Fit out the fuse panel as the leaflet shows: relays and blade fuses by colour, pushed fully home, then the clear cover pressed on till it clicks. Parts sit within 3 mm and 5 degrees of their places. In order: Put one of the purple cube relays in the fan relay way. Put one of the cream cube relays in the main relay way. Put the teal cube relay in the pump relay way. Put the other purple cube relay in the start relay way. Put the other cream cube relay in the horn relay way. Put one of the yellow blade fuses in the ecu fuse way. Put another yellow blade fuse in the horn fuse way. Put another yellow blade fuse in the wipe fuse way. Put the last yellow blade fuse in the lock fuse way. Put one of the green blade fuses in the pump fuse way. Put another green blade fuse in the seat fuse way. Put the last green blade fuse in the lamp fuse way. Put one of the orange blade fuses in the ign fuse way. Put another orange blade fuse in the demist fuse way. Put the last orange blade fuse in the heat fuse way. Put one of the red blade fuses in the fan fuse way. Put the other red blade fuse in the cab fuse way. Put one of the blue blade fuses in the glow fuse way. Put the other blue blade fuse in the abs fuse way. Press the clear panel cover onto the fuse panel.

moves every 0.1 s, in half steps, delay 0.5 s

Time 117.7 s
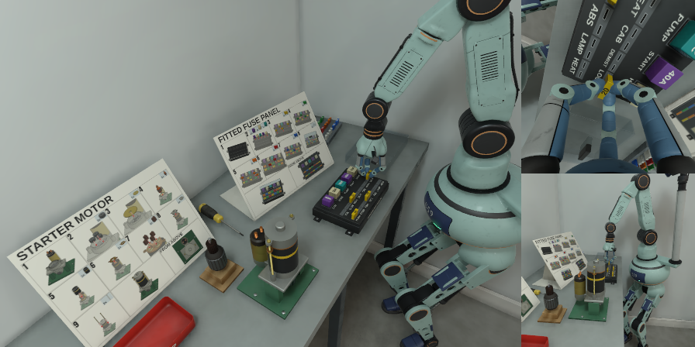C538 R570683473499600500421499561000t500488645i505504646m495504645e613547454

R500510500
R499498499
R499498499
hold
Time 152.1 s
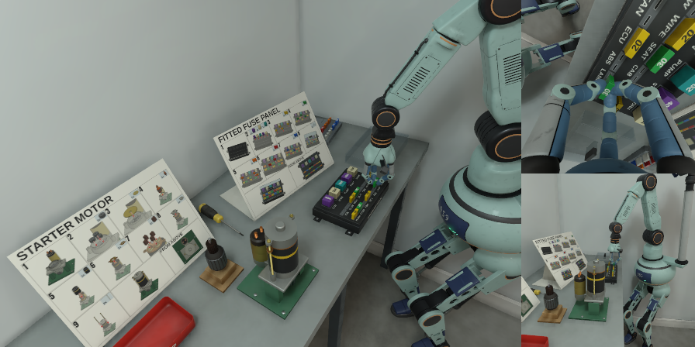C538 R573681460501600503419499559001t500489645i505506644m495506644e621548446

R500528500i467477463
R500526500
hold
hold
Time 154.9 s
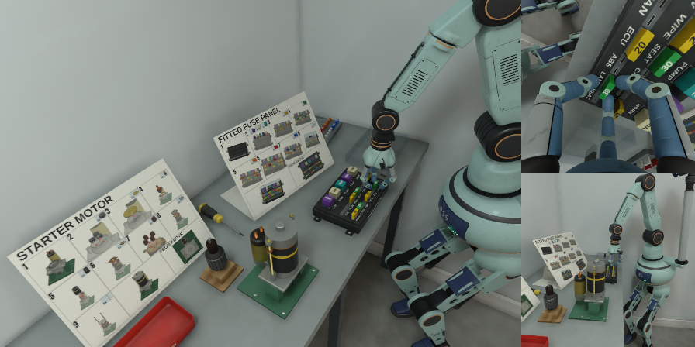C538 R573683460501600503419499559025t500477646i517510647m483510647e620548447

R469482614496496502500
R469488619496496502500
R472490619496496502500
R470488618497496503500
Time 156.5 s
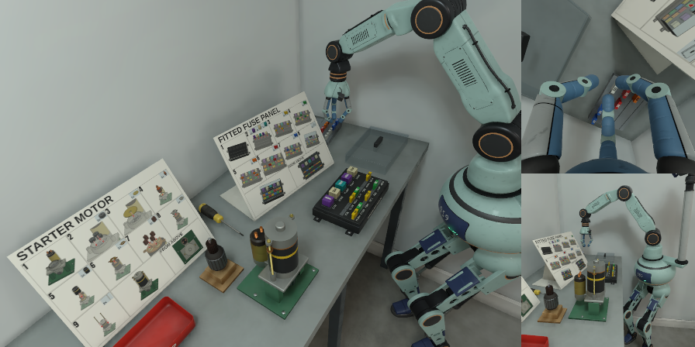C538 R550661542495599490414501551025t500477647i517510647m483510647e602568487

R478562510500500503500
R490544502
R497522500
hold
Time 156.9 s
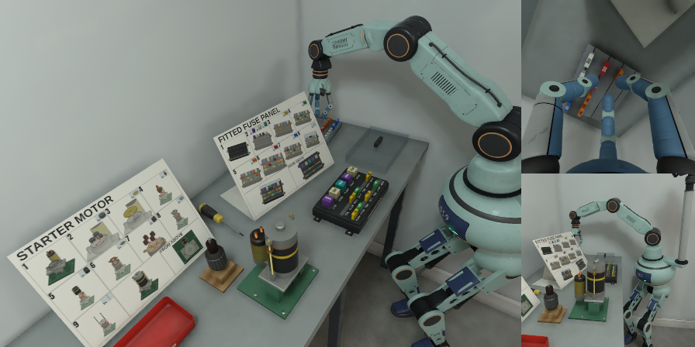C538 R535670558494599486413501549025t500477647i517510647m483510647e592591503

hold
hold
hold
R499512499
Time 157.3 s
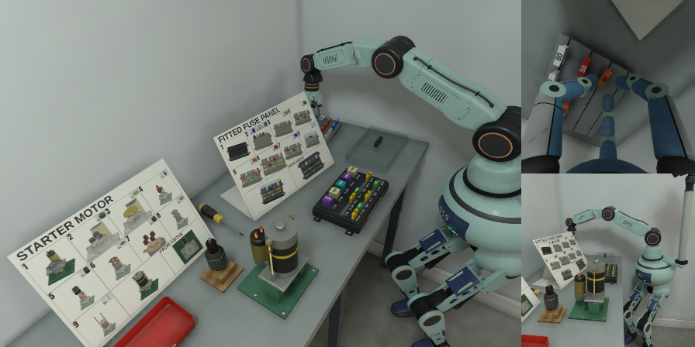C538 R531682560493599486413501549025t500477647i517510647m483510647e590598505

R498524496
R500528497
R500524500
R500516500
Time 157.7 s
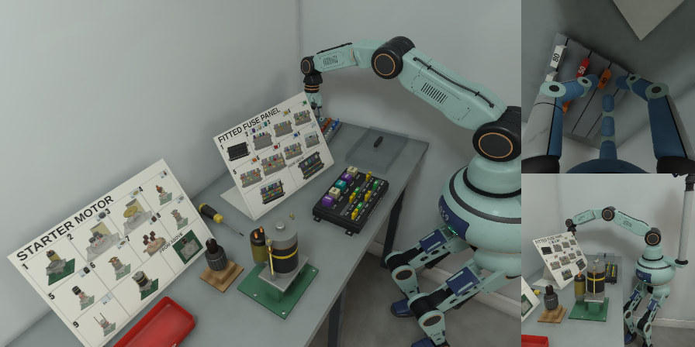C538 R531682560492599486413500549025t500477647i517510647m483510647e590598505

hold
hold
hold
Rt500505500i496497500m505497500
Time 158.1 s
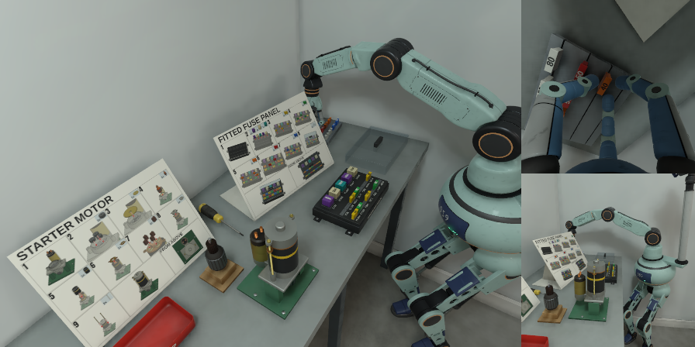C538 R531687560492599486413500549025t500477647i517510647m483510647e589600506

hold
Rt500505500i496497500m505497500
Rt500505500i495497500m505497500
Rt500505500i495497500m505497500
R500496500t500505500i495497500m505497500
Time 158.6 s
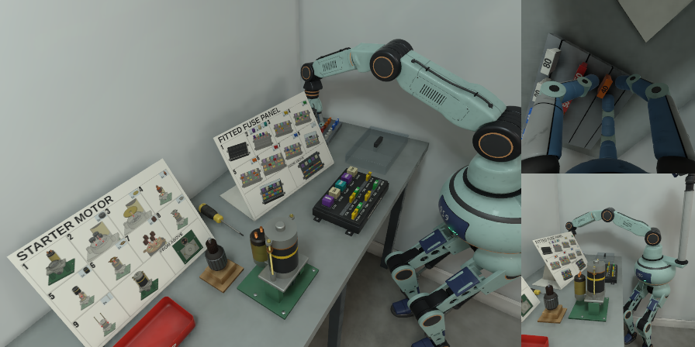C538 R531688560492599486413500549023t500478647i516510647m484509647e589600506

R500482500t500500499i500500499m506496499
R501466499t500502499i497498499m503498499
R507440493t500516492i481488487m518489487
R514422481t500530482i467480472m531481471
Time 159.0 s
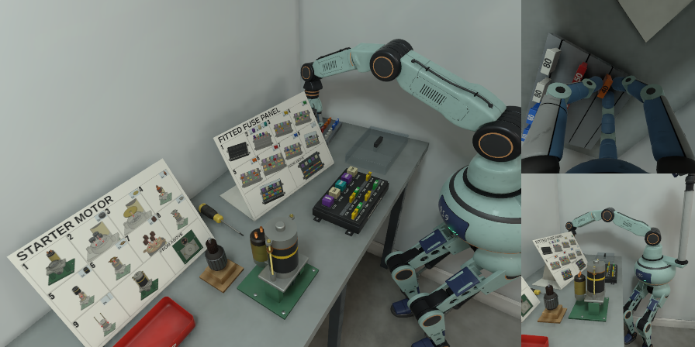C538 R531688560492599486413500549011t500484647i511507647m490506647e589600506

R537436452500502500500t500537473i462477458m537477457
R558464426t500535474
R568480408500502497500m536477458
R568488400500504497500t500533475
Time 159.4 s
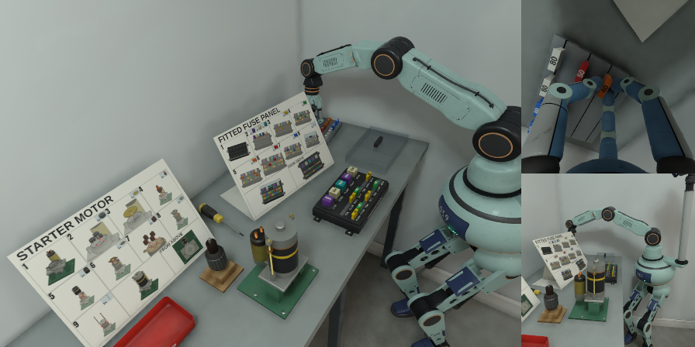C538 R531680559492599486413500549005t500485647i508505646m494505647e590595504

R557494393499504499500
R544496384499504499500
R525496378
R508496376499504499500
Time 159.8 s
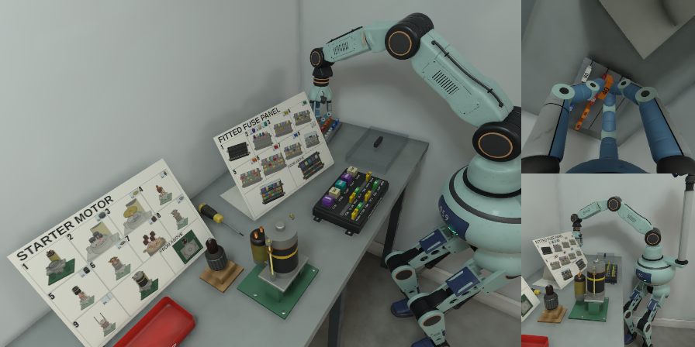C538 R542671545492599487413500550001t500488646i505505645m496505645e598574492

R490498379
R480500378499502499500
R474500378499504499500
R473500380
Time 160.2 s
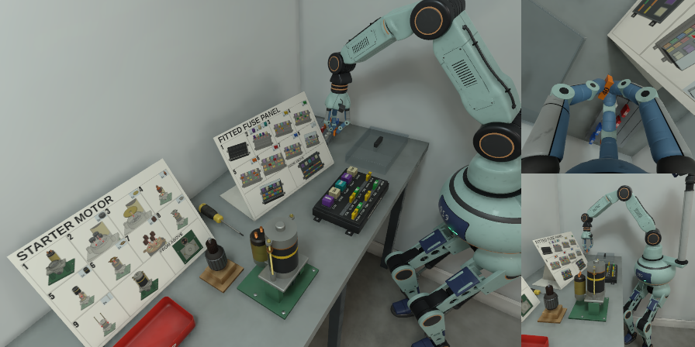C538 R552669520491599487415499553001t500488645i505505645m496505645e606560475

R474500381499504501500
R476500380
R476502380499502499500
R477504378499504499500
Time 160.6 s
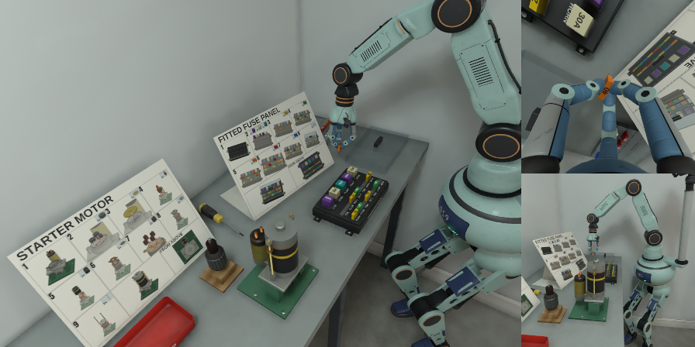C538 R550669493492599488417500555001t500488645i505505645m496505645e609554461

R481506376499504501500
R487508379499504501500
R491516396
R491526417
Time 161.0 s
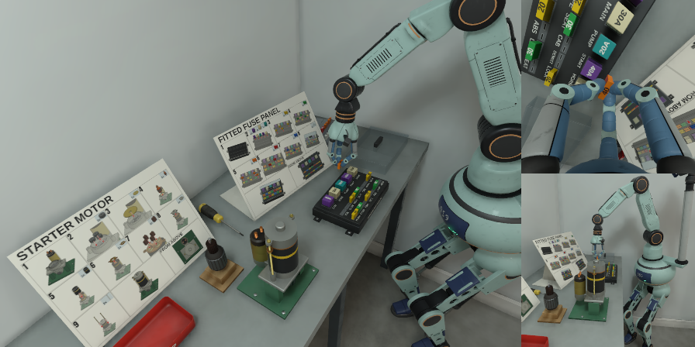C538 R545670467492599488418500557001t500488645i505505645m496505645e612551451

R493532451497502500500
R496534480
R498522496
hold
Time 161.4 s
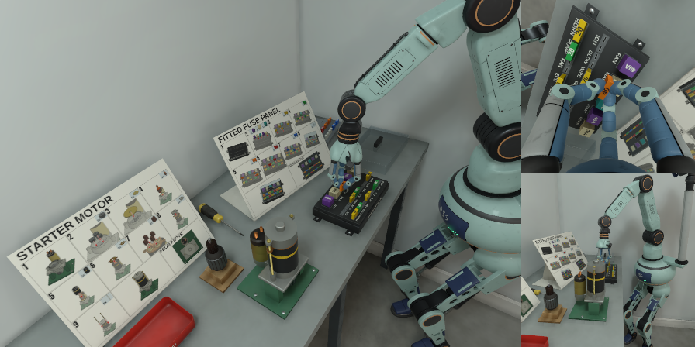C538 R543672441491599489420500559001t500488645i505505645m496505645e612551445

hold
hold
R499504499504500498500
R500508497507500498500
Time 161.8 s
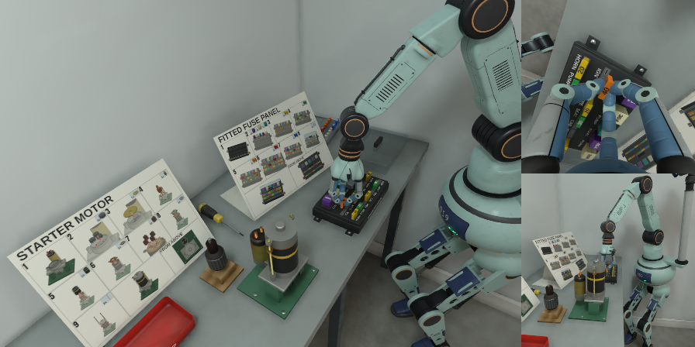C538 R542678434491599488420500560001t500488645i505505645m496505645e607554443

R500510497507500498500
R500510497
R500510500
R500508500
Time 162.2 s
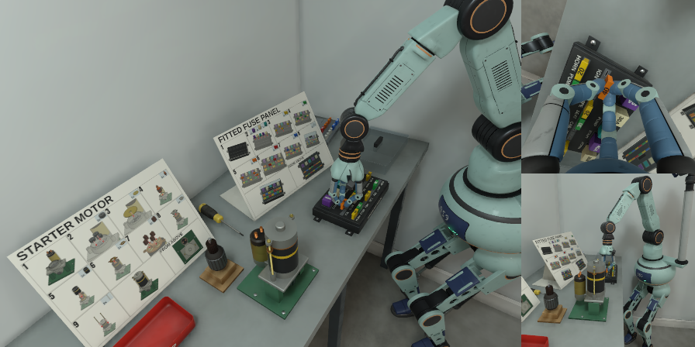C538 R542679434491599489420500560001t500488645i505505645m496505645e607554443

R500506500
hold
hold
R500510500
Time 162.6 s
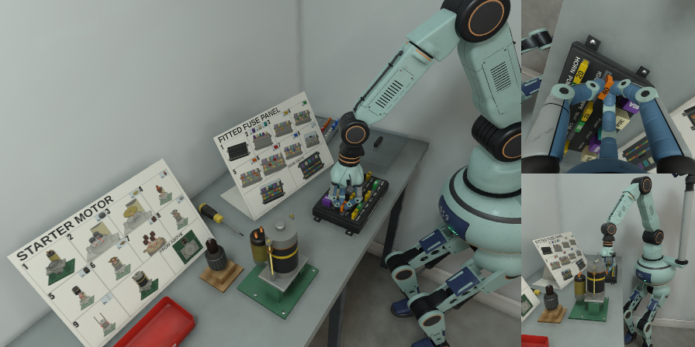C538 R542681434492599492420499560001t500488645i505505645m496505645e605555442

R500520500
R500524500
R500526500
R500530500m536477459
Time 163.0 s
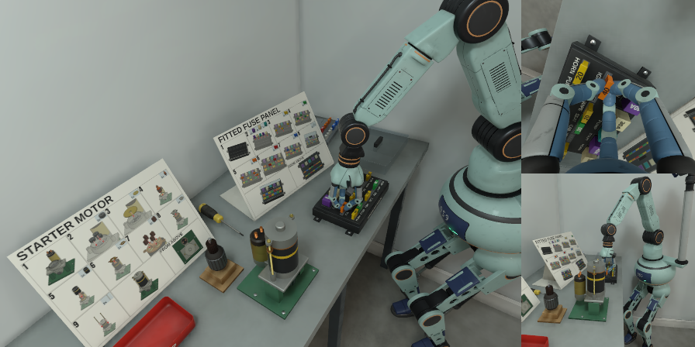C538 R542681434492599492420499560001t500488645i505505645m496505645e605555442

R500528500
Ri465477460
R500522500
R500510500
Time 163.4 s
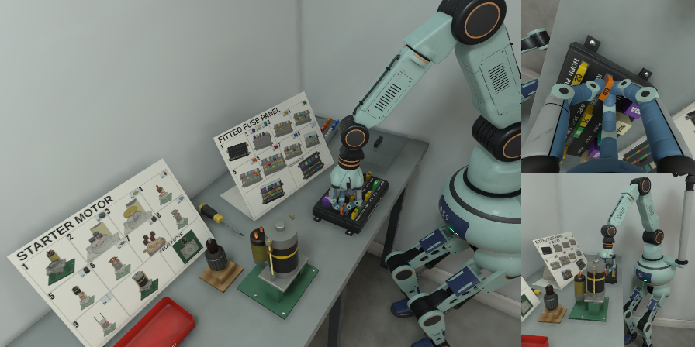C538 R542684434492599491420499560001t500489645i505505645m496505645e603556442

R499498501
R499498501
R500498500
hold
hold
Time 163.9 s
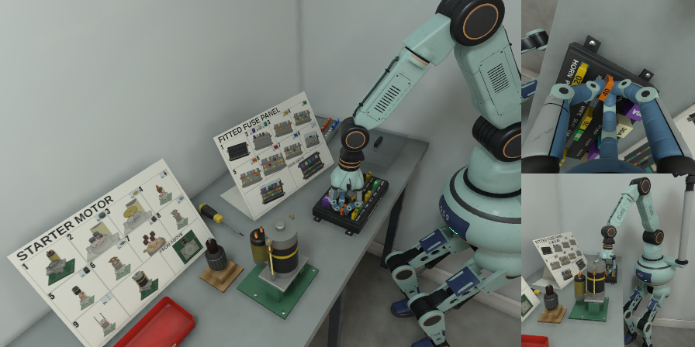C538 R542684434492599491420498560001t500489645i505505645m496505645e603556442

Rt500499498i493494493m508493492
Rt500490500i512504502m488505502
Rt500488499
Rt500491499
Rt500501500i508504502m493503501
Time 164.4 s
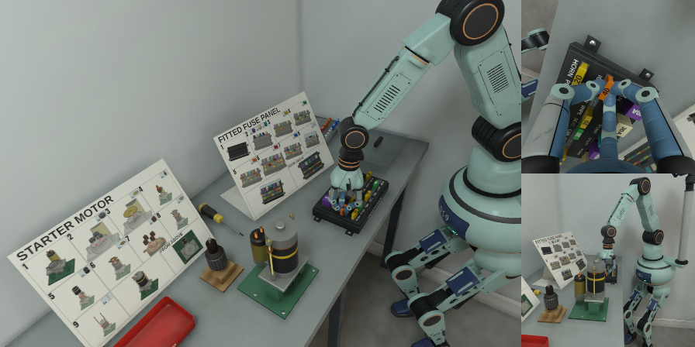C538 R542684434492599492420499560001t500489645i505505645m496505645e603556442

Rt500505501i503502500m497501500
Rt500508502i501501500m499500500
Rt500504502i499500500
Rt500501501
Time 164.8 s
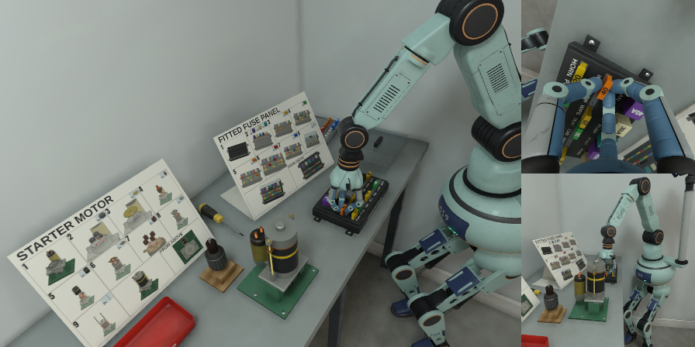C538 R542684434492599492420499560019t500479644i513508646m487508646e603556442

hold
hold
R500482500t500496500i501501500m499501500
R500466503t500496500
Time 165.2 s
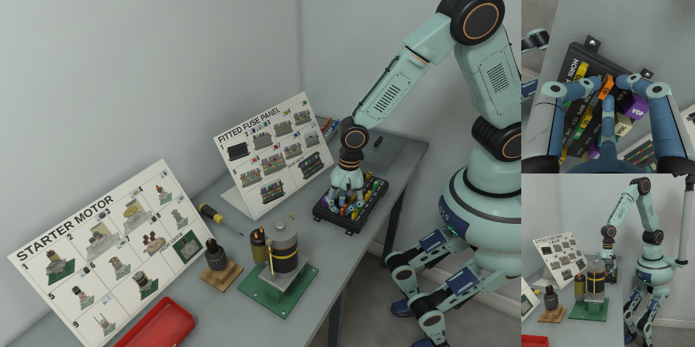C538 R542684434492599492420499560022t500483646i518510647m483510647e603556442

R504464522
R509470548501498499500i501500500m499500500
R515482580
R521494606501498499500
R524500620503496497500
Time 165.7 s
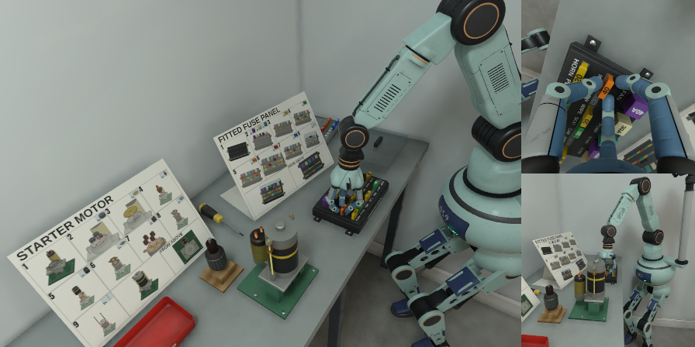C538 R542681434492599492420499560023t500481646i517510647m483510647e606554442

R524502623503496497500
R525502626504496498500
R526500625504496498500
R526500627505496497500
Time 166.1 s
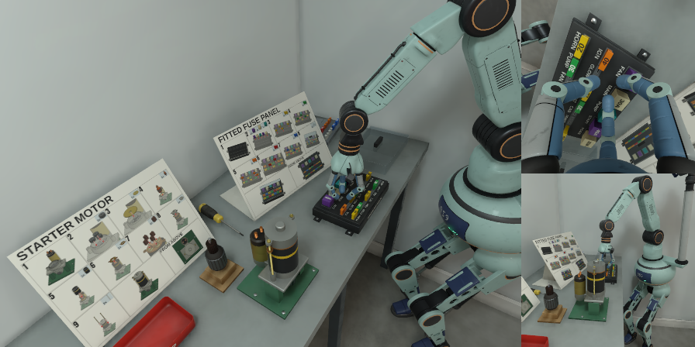C538 R544676447493599492419499559026t500479646i518511647m482510647e610552447

R523502628
R525502626503498497500
R525502626503496497500
R522502629505496497500
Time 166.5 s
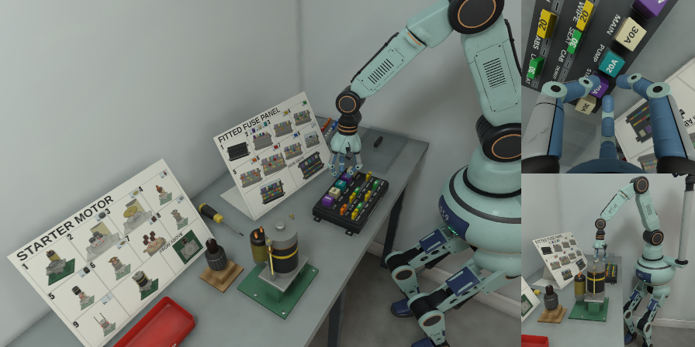C538 R549676475494600493418499557026t500479646i518510647m482510647e609553455

R518502628
R511502627504496498500
R504502629504496498500
R494502631505496497500
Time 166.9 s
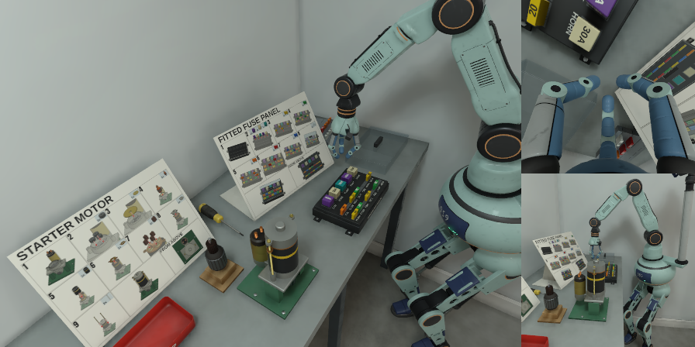C538 R554676502496600494416500555026t500479646i518510647m482510647e606556466

R485502628
R479502626504498498500
R475502622504496498500
R474508611
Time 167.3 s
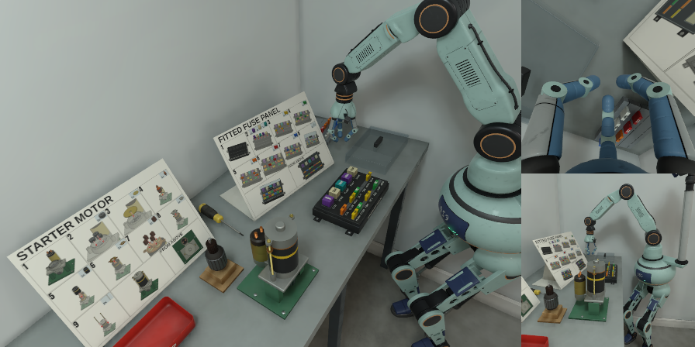C538 R557676530497600496415499552026t500479646i518510647m482510647e603564481

R479514591503498500500
R486524555503498500500
R493532523
R496522504
